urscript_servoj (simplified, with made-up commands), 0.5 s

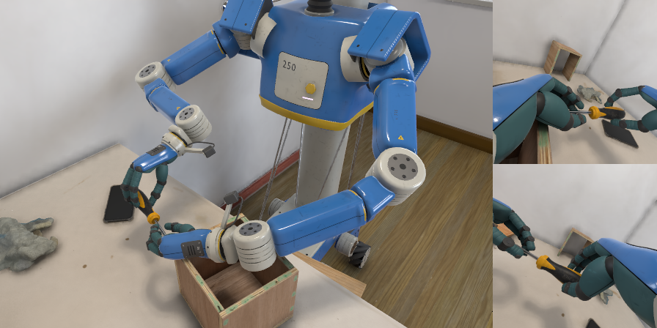R joints 48 44 -57 113 0 -79 94, 639 -97 863, 50 11 -86, 84 -28 46, 24, tips 14 25 124, 23 64 125, 7 65 125. L joints 53 38 -54 65 137 -37 -4, 669 5 860, -28 -88 -38, -95 31 -2, 9, tips 15 -34 125, 24 -59 126, 6 -59 125. Torso joints 518. Base. Camera 1004 483 1443, -64 -49 -59, -61 79 0
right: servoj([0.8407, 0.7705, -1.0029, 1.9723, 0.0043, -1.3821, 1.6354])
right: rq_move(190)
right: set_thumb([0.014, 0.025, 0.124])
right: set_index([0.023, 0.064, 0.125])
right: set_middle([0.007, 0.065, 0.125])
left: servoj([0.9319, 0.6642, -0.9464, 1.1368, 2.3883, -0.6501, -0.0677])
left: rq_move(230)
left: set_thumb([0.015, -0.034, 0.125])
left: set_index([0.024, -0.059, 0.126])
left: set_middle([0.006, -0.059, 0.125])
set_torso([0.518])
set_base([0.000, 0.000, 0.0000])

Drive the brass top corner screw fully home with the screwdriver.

right: servoj([0.8862, 0.7625, -0.9170, 1.9028, 0.3027, -1.3884, 1.5416])
right: rq_move(230)
right: set_thumb([0.020, 0.065, 0.107])
right: set_index([0.021, 0.046, 0.118])
right: set_middle([0.005, 0.045, 0.115])
left: servoj([0.9124, 0.6391, -0.9261, 1.1026, 2.4117, -0.6758, -0.0900])
left: set_thumb([0.015, -0.035, 0.125])
set_base([0.000, 0.000, 0.0002])
